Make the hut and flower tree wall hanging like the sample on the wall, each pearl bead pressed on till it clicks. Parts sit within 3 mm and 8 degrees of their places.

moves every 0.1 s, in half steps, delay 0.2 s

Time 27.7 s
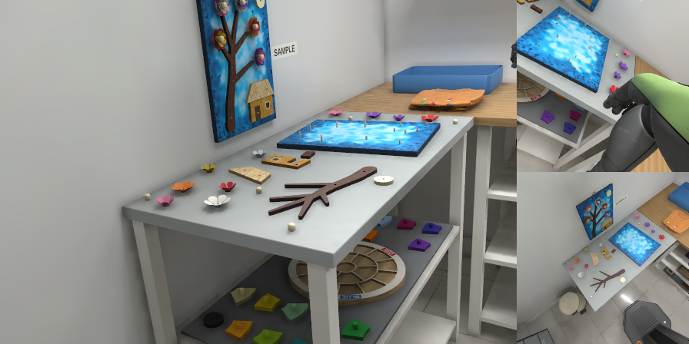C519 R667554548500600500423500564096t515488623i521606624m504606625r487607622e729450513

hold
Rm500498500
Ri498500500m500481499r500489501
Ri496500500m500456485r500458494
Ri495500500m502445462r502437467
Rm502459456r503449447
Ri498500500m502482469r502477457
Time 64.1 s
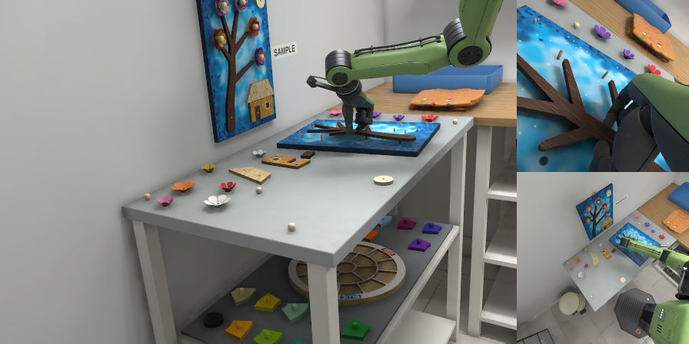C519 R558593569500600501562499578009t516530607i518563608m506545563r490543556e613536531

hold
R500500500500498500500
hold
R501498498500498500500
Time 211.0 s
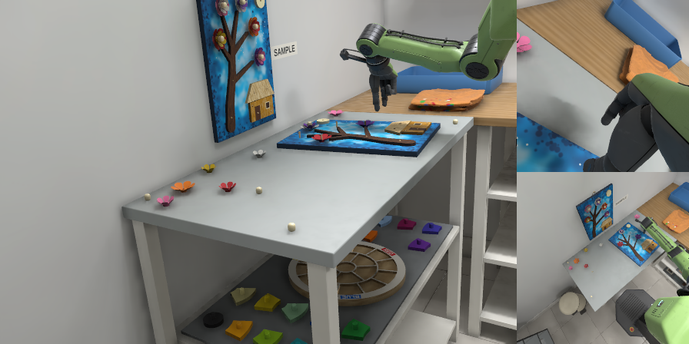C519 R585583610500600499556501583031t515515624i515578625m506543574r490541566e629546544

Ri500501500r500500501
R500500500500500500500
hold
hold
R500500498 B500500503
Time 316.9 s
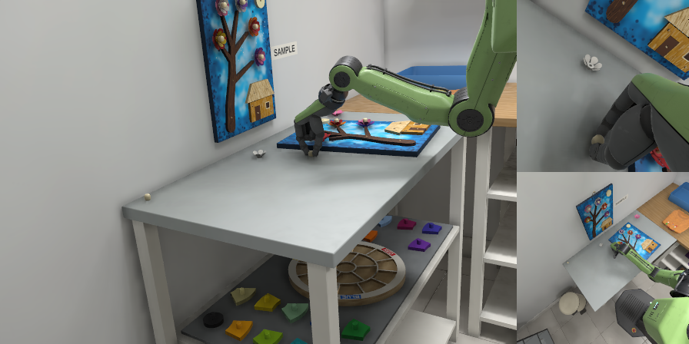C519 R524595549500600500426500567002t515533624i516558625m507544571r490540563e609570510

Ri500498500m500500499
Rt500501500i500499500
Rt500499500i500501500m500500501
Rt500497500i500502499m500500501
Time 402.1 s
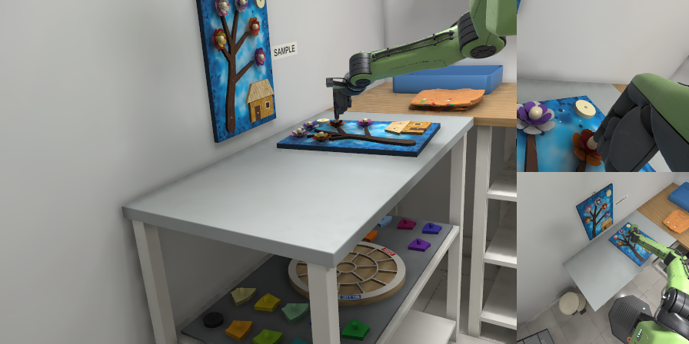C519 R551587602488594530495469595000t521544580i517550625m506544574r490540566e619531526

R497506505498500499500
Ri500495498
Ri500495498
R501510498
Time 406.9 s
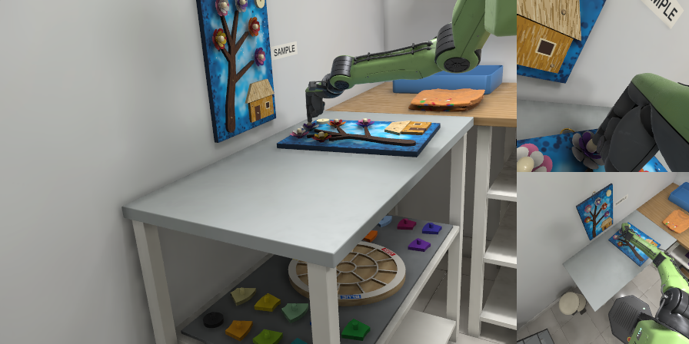C519 R530587602480594529475467591000t521544580i518546624m506544574r490540566e606537523

R478474466501496498500
R464482439502486496500i500501500
R461492422500480496500
R463498423499480497500i500502501
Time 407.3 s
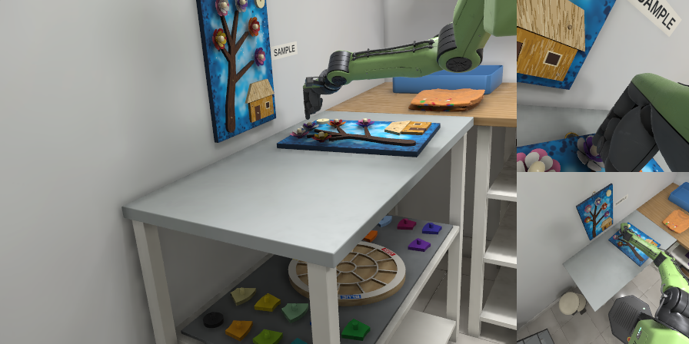C519 R528583597481594529474467591000t521544580i518545623m506544574r490540566e607537524

R476502451500486500500
R491502482500494500500
Ri499502501
hold
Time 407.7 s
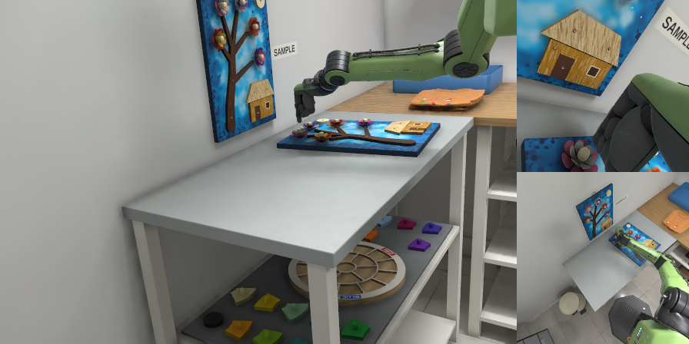C519 R522582585479594527463467587000t521544580i518546624m506544574r490540566e609540521

hold
hold
R498500499
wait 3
R501502498
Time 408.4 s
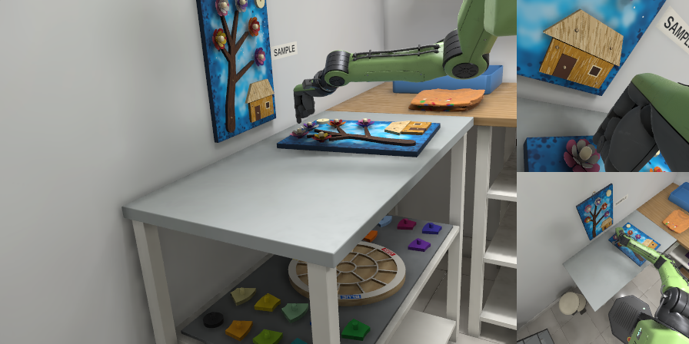C519 R521583584479594526463467587000t521544580i517547624m506544574r490540566e609540520

R500506496500498500500
R500510496
R500512496499498502500
R499512497499498502500
R501512498
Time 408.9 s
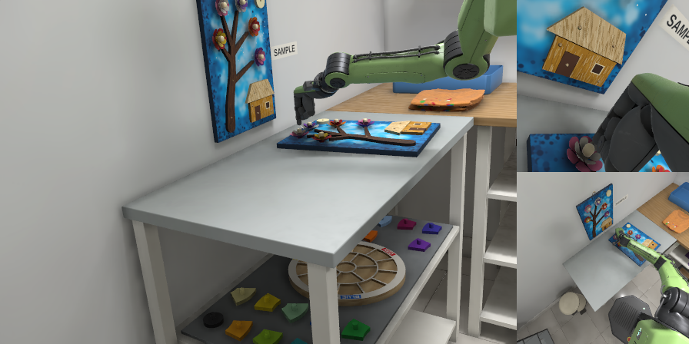C519 R521584584479594526462468587000t521544580i517547624m506544574r490540566e609541520

R500510500500498500500
R500512500
R502512501
R504516502498500499500
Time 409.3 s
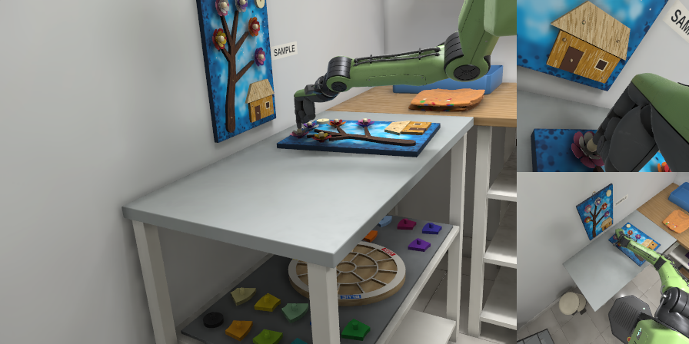C519 R521586583478594525461468586000t521544580i517547624m506544574r490540566e609541519

R504520502
R505524503i500502501
R505530503497498497500
R507534503
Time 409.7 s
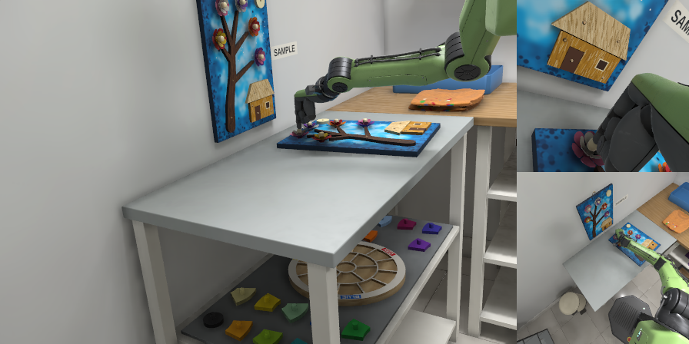C519 R521587583477594525460467586000t521544580i517548624m506544574r490540566e609542519

R509536504i500499500
R508540506
R509544509i500497499
R497506505500500500500i500497499
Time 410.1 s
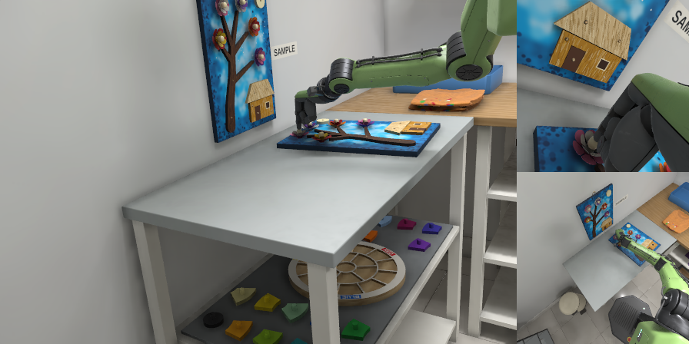C519 R522587583476594525459467585000t521544580i517551626m506544574r490540566e610542519

R499506502499502497500i500497499
hold
Ri500499500
hold
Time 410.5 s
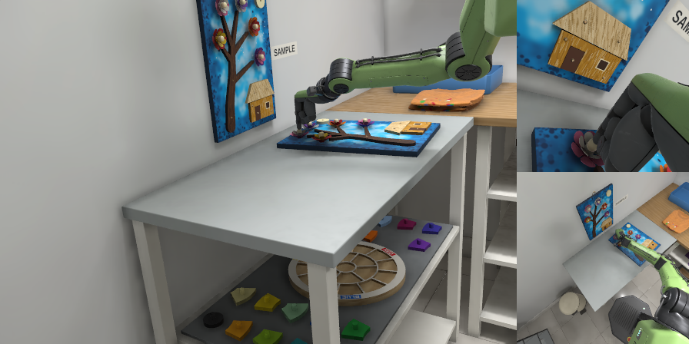C519 R521587584476594525459467585000t521544580i517547624m506544574r490540566e610541519

hold
R502508501498502499500
R503492499499504497500
R508478493499506497500
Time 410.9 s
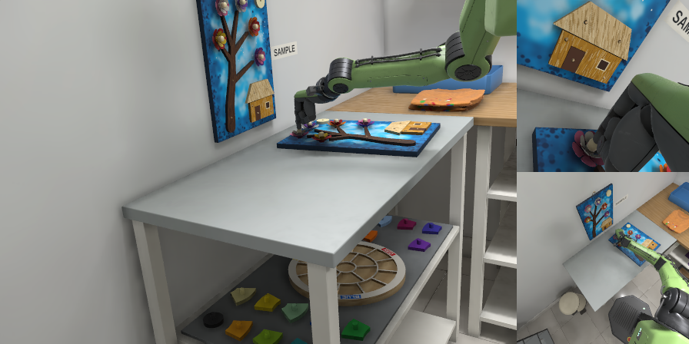C519 R521587583476594525459467585000t521544580i517548625m506544574r490540566e610541519

R532472478503498499500
R561478458506488501500i500501500
R569490437502478501500
R555500429496476498500
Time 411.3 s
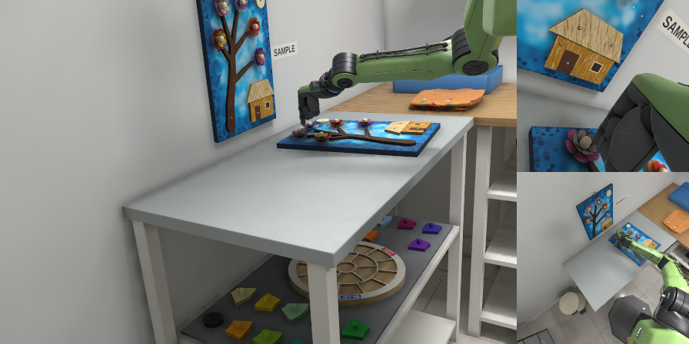C519 R526583580477594527459466585000t521544580i517547624m506544574r490540566e614539521

R528506449496484498500i500499500
R508506477
R501504494i500499500
Ri500501500
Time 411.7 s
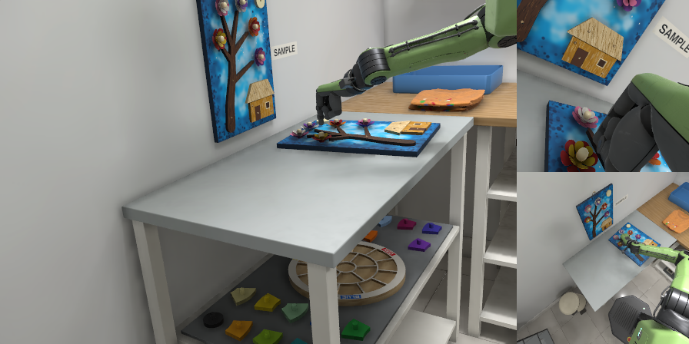C519 R535582569475594523448467579000t521544580i517547624m506544574r490540566e631526526

R503500499500500500500
hold
R501502498
R499508497i500502501
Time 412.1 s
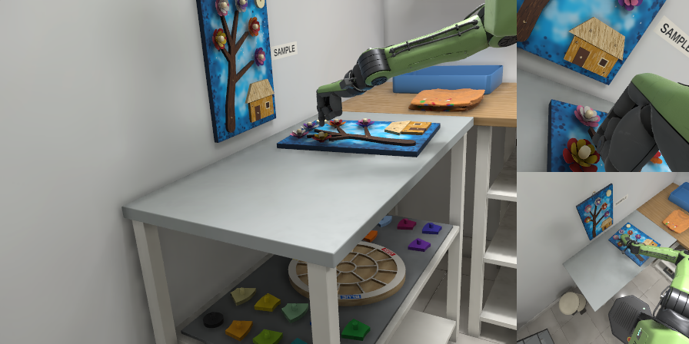C519 R535582569475594522448467579000t521544580i518546624m506544574r490540566e631526526

R499512497497498501500
R498510495
R499510497
R499510497
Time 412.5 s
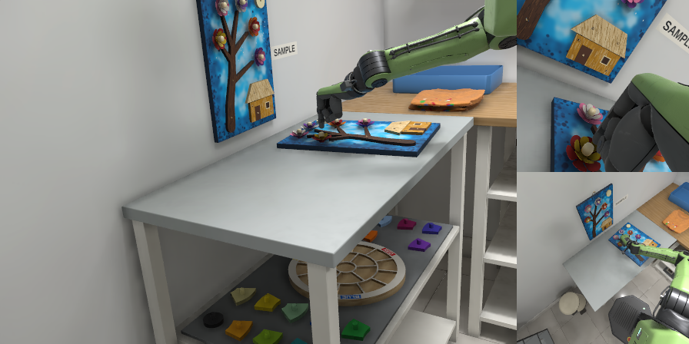C519 R535584568474594521448468579000t521544580i518547624m506544574r490540566e631527525

R498512499500498500500
R500512500
R502510501
R504514502498500499500i499500500
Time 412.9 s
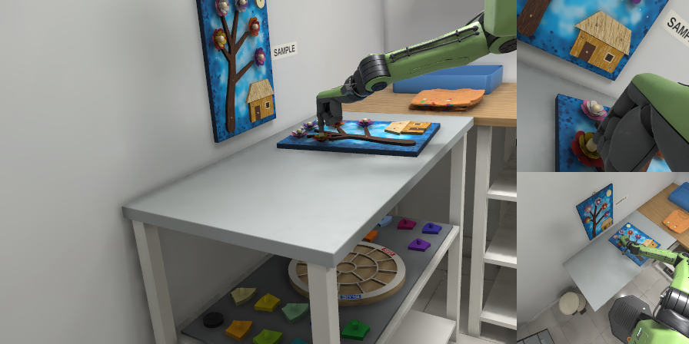C519 R535586568474594520447468579000t521544580i518548625m506544574r490540566e631529524

R503518503
R505524504499500497500
R505526504
R507530503497500497500
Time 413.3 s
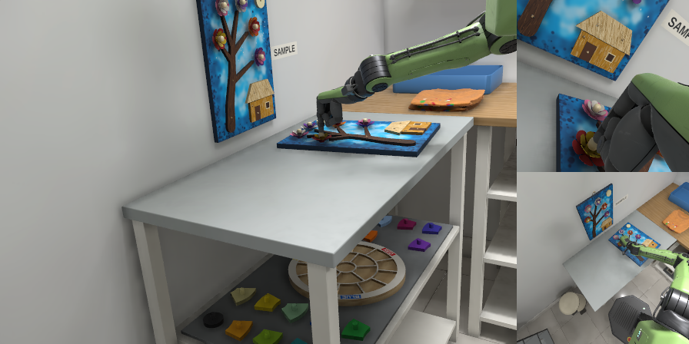C519 R535587568473594520447468578000t521544580i517549625m506544574r490540566e631530524

R508536506i500497499
R508538506
R497504505498500499500
R497504505i501495498
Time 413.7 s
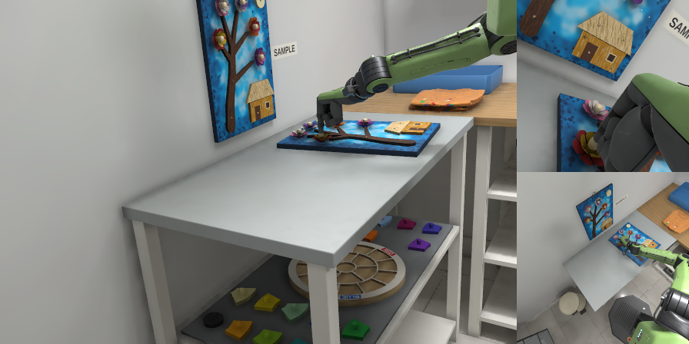C519 R535587568473594520446468578000t521544580i517550625m506544574r490540566e631530523

hold
hold
hold
hold
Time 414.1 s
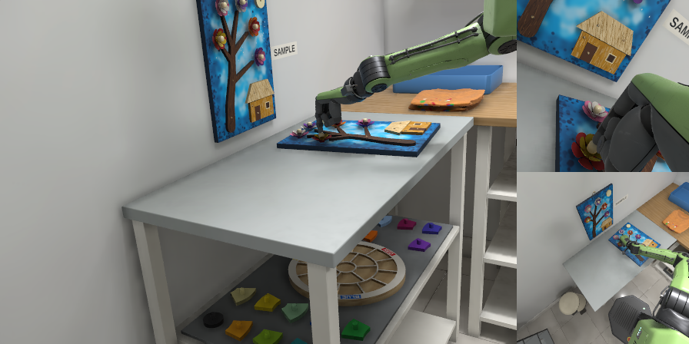C519 R534587569473594520446468578000t521544580i517547624m506544574r490540566e631529524

R502490501501506498500i499500500
R507472503501512498500
R527448517503518497500i500498500
R548438529506522496500i500498500
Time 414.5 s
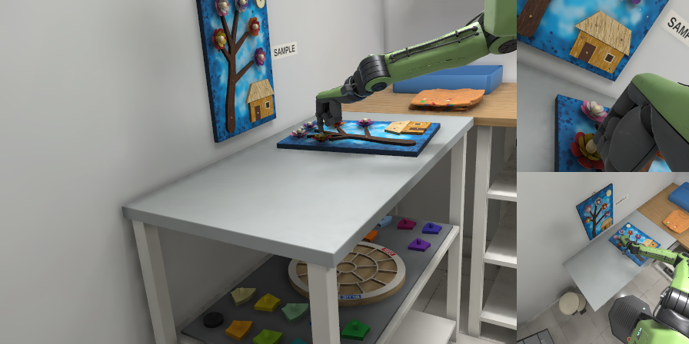C519 R535586569474594521448468579000t521544580i517548624m506544574r490540566e631529524

R539448520506516496500i500499500
R519466507505508498500i500501500
R507476499503504497500
R505476498503504497500
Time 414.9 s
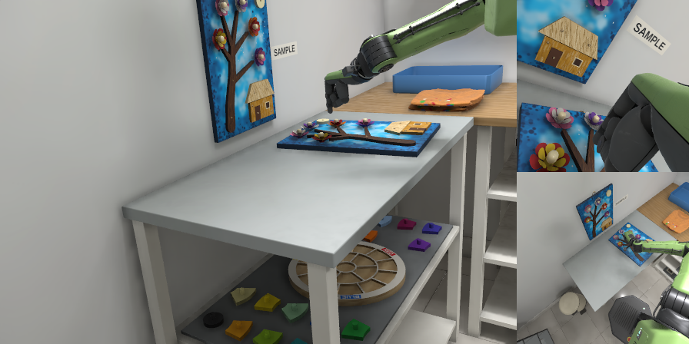C519 R542574573479594527457466584000t521544580i517547624m506544574r490540566e633512533

R505476498503502497500
R512474503505504498500i500502501
R510474502e438374539
R502482496e420380534
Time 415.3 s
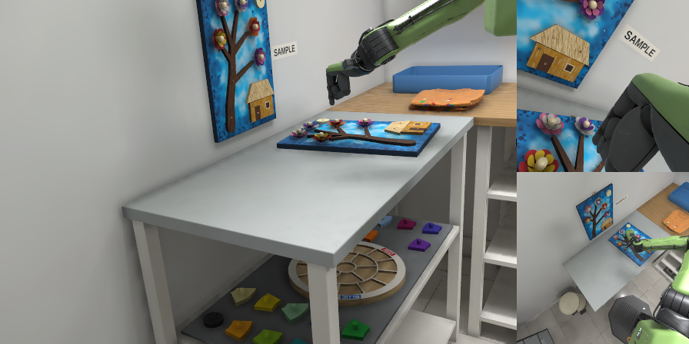C519 R543570573480593530458464584000t521544580i518546624m506544574r490540566e631502537

Re447436515
hold
R504502500
hold
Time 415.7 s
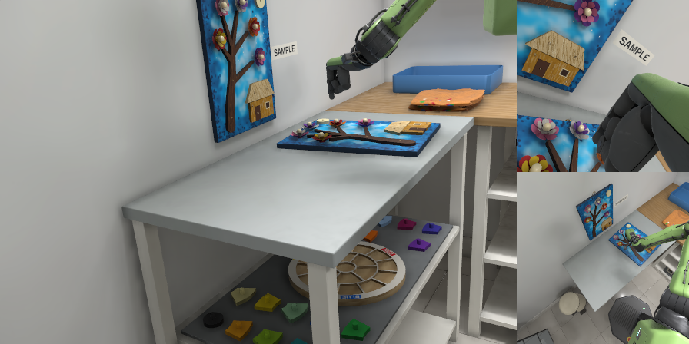C519 R544566573481593532459463584000t521544580i518548625m506544574r490540566e620482543

Rt500500502i499503501m500500501
Rt499498518i498517504m500501512r500499505
Rt497481538i500538504m498514535r500501525
Rt495458540i502546500m498537546r498528550
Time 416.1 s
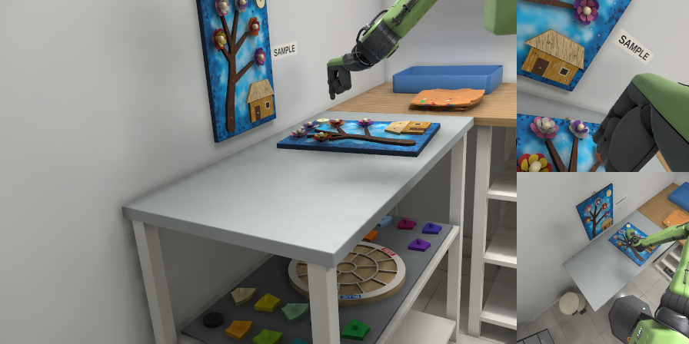C519 R544566573481593531459464584000t521544582i517550625m506544575r490540566e620483543

Rt496448524i504540496m498557536r498556549
Rt498463507i504524495m500548516r498559528
Rt499481499m500528502r500536507
Rt499493498m500511499r500518498
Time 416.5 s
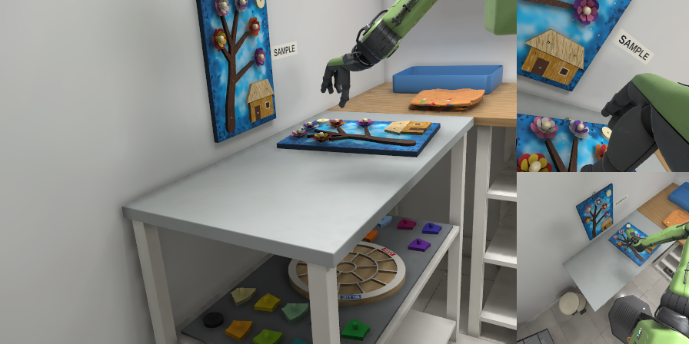C519 R544566573481593531459464584078t516500625i519598627m504588626r488577622e620483543

Rr500509498
hold
Rt500499500
hold
